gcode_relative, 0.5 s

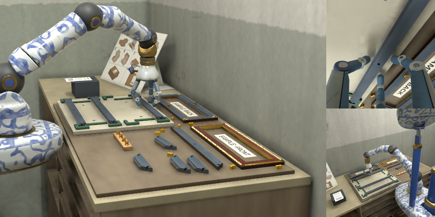R 591 233 53, 0 1 -100, 100 0 0, 55, tips 0 -35 147, 31 18 147, -31 18 147. Base. Camera 27 -1766 554, 29 92 -25, 95 -30 0

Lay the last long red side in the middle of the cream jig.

G91 G1 X2.4 Y-44.8 Z15.9 A0.0 B0.0 C0.0 S54.6
